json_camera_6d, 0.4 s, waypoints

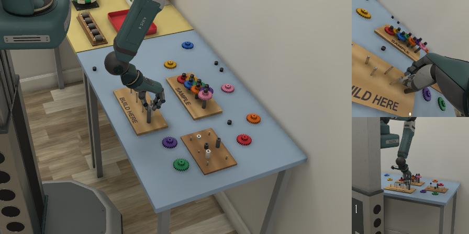R -87 -37 1582, -5 74 67, 97 -13 22, 7, tips 15 36 124, 24 58 126, 7 57 125. Base. Camera 1096, 6 -74 -67
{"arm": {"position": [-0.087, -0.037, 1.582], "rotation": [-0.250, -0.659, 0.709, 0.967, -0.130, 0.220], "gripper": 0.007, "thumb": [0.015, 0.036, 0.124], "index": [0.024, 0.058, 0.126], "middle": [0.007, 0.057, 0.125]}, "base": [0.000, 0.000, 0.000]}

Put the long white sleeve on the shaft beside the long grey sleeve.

{"arm": {"position": [-0.086, -0.042, 1.577], "rotation": [-0.251, -0.660, 0.708, 0.967, -0.130, 0.221], "gripper": 0.019, "thumb": [0.015, 0.029, 0.124], "index": [0.024, 0.065, 0.126], "middle": [0.007, 0.064, 0.125]}, "base": [0.000, 0.000, 0.000]}
